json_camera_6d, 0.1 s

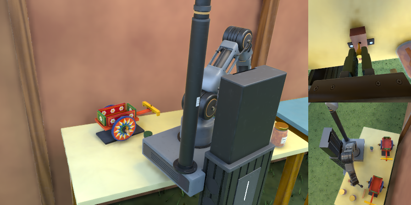R 463 134 1504, 6 97 23, 93 -14 34, 12. Base. Camera 1585, 4 -90 -44
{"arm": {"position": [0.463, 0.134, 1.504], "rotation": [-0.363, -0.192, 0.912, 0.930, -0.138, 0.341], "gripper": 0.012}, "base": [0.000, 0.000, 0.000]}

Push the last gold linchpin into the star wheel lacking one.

{"arm": {"position": [0.433, 0.109, 1.497], "rotation": [-0.380, -0.190, 0.905, 0.923, -0.147, 0.357], "gripper": 0.000}, "base": [0.000, 0.000, 0.000]}
